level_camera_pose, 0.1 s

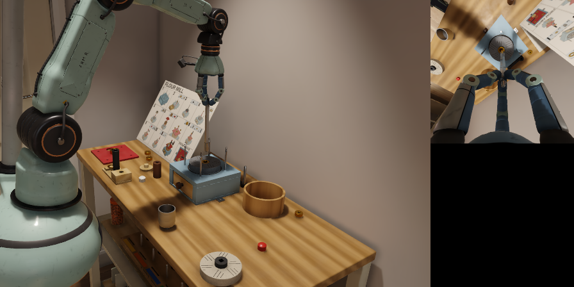R -9 323 1219, -1 100 1, 64 0 77, 7, tips 0 -10 146, 11 6 146, -10 6 146. Base. Camera 641, 2 36 93, 100 -5 0
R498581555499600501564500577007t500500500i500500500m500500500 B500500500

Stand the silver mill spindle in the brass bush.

R498585555500600501564500577000t500506497i490496495m510494495
